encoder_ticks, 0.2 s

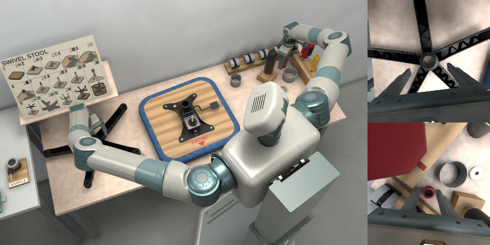R joints 62 63 -96 59 -85 57 -23, 549 -663 21, 0 0 -100, -32 95 0, 54. L joints 84 38 -120 59 104 -59 19, 712 417 91, 0 0 -100, 1 -100 0, 122. Torso joints 756. Base. Camera -286 512 1784, 42 -26 -87, -58 -82 -4
2757,2765,950,2725,1082,2693,1786,54,3004,2482,686,2724,3232,1377,2265,122,756,0,0,2048

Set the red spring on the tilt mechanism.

2758,2764,951,2723,1082,2695,1785,30,3004,2481,686,2723,3232,1377,2265,122,756,0,0,2048
